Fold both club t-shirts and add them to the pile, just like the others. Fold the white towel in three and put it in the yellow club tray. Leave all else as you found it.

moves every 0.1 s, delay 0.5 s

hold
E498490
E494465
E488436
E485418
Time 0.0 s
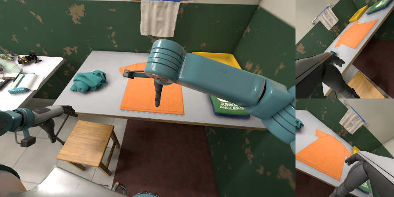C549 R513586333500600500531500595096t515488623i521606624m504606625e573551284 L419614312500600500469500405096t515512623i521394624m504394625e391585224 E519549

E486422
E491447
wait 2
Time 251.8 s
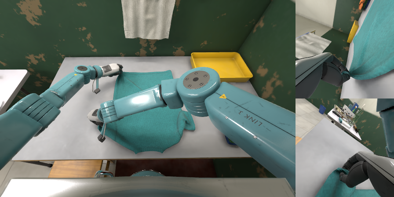C556 R446644310500600500410500544003t517542619i520558622m504562623e533562297 L457638389515581557415540465000t515457622i520444626m504447623e423580290 E500556

R503503498t501510496i500488496m500496499
R504503498t501512496i499487496m500495499
R504503499t501514495
R503504499t501515494i499485495m500495498
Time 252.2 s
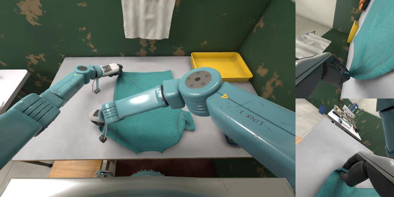C555 R447645310499600500410499544001t517543620i521558623m504559623e534563298 L457638389515581557415540465000t515457622i520444626m504447623e423580291 E500556

R503504499t501516493i499484494m501494498
Rt501516493
R502503500i498483493
Rt501517493m500494498
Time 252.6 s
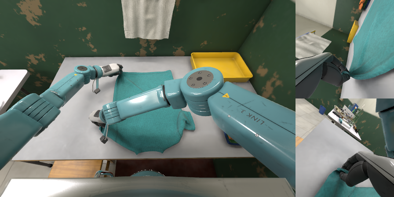C555 R448644309499600500410499544000t517543621i521558624m504558623e534563298 L457638389515581557415540465000t515457622i520444626m504447623e423580291 E500556

hold
hold
Rt502518492i501482493
R501503501m500494497
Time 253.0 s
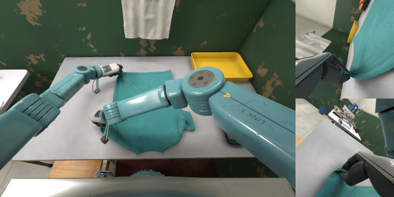C555 R448644309499600500410499544000t517543621i521558625m505556624e535563298 L457638389515581557415540465000t515457622i520444626m504447623e423580291 E500556

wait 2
Rt501518492i496483493m501494498
hold
Re506514496
R501503500t502519491i498482492m500494497e511526492
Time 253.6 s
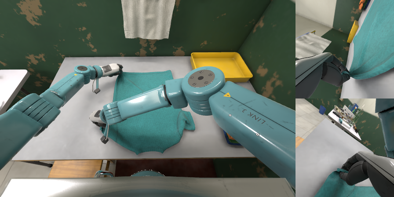C555 R448644309499600500410499544000t517544622i523557625m504555624e535563298 L457638389515581557415540465000t515457622i520444626m504447623e423580291 E500556

Re512531488
Re510532485
Re508531483
Re505530481
Re503529478
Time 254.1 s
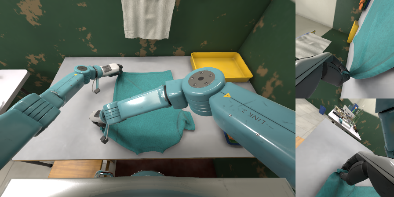C555 R448644309499600500410499544000t516544622i521556625m504554624e536565298 L457638389515581557415540465000t515457622i520444626m504447623e423580291 E500556

Re500527476
Re498525475
Re497517481
hold
